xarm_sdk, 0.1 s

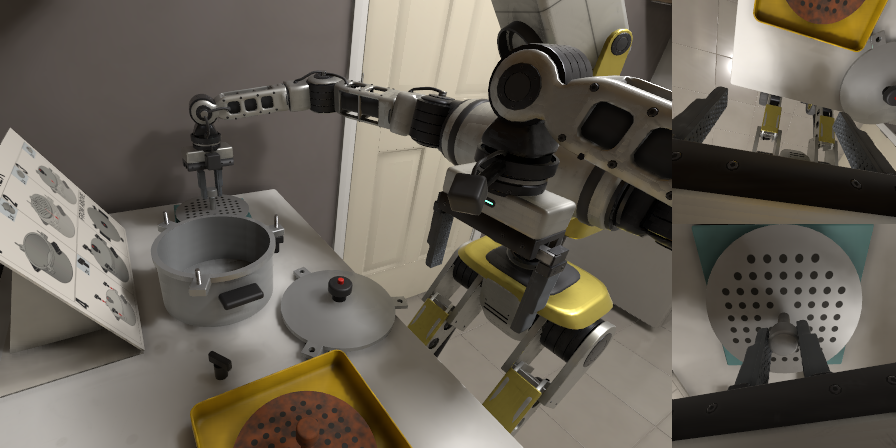R 422 -582 80, 0 0 -100, -100 -6 0, 27. L 320 129 254, 0 0 -100, 0 -100 0, 110. Base. Camera 638 317 501, -49 -72 -49, -85 52 7
right.set_servo_cartesian([421.7, -581.6, 79.8, 179.9, 0.1, -86.4])
right.set_gripper_position(209)
left.set_servo_cartesian([320.3, 129.5, 254.1, -180.0, 0.0, 0.0])
left.set_gripper_position(850)
base.move(0.0, 0.0, 0.0)

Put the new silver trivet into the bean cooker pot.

right.set_servo_cartesian([423.3, -575.4, 120.7, 180.0, 0.1, -86.5])
right.set_gripper_position(0)
left.set_servo_cartesian([319.9, 130.0, 254.3, -180.0, -0.1, 0.0])
base.move(0.1, 0.0, 0.0)
